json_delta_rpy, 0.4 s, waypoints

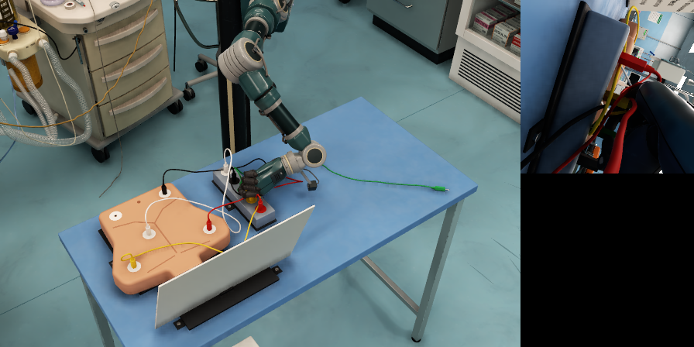R 67 -670 66, -92 17 -35, -19 -98 1, 0, tips 15 37 106, 18 58 109, 7 45 63, -10 43 56, -22 42 51. Base. Camera 368 -1924 1340, -14 71 -69, 98 18 -1

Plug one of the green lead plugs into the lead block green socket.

{"arm": {"position": {"x": 4.2, "y": 2.5, "z": -8.7}, "rotation": {"roll": 1.5, "pitch": 0.8, "yaw": 0.5}, "thumb": {"thumb_x": 6.3, "thumb_y": 22.2, "thumb_z": -15.5}, "index": {"index_x": 5.2, "index_y": -22.5, "index_z": -16.9}, "middle": {"middle_x": -0.1, "middle_y": 0.6, "middle_z": -0.9}, "ring": {"ring_x": -0.3, "ring_y": 1.2, "ring_z": -1.1}, "little": {"little_x": 0.3, "little_y": 0.0, "little_z": -0.7}}, "base": {"forward": -0.5, "left": -1.0, "turn_left": -0.1}}
